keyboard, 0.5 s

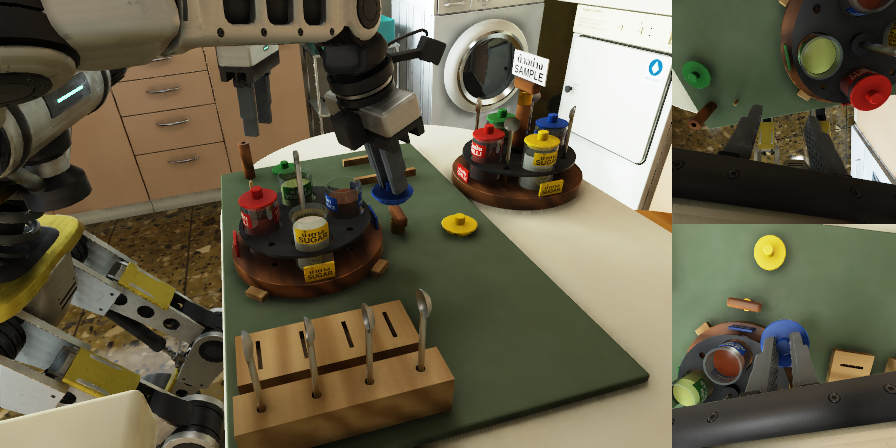R 49 254 497, 23 96 16, 56 0 -83, 14. L -137 218 651, -6 100 1, -22 -1 -98, 46. Base. Camera 400, -4 53 84, 100 8 0

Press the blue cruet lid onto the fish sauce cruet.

R> a56 f2 w58 q9 x14 L> a48 f32 w102 i1 q9 j2
